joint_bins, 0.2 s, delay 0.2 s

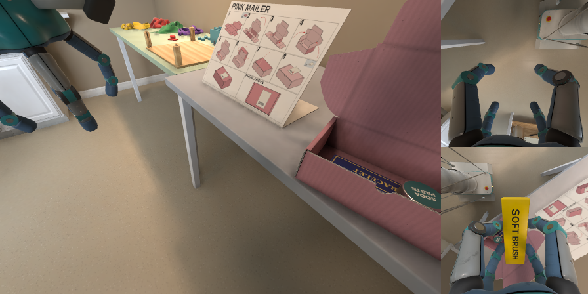R joints 93 47 -60 115 -82 100 -46, 383 -110 1147, 14 0 -99, 70 -71 10, 50, tips 0 -30 123, 33 0 123, 0 33 123, -30 0 123. L joints 69 55 -66 126 -104 91 -52, 380 183 986, 14 1 -99, -70 -70 -11, 87, tips 0 50 123, 50 0 123, 0 -50 123, -50 0 123. Torso joints 498. Base. Head -2 42. Camera 159 -3 1100, 75 -3 -66, -4 -100 0

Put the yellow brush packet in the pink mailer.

128 128 128 128 128 128 128 71 128 128 128 128 128 128 128 128 128 128 128 128 128 128 128 128 128 128 128 176 128 128 128 128 128 128 128 128 128 128 128 128 128 129 132 106 128 128
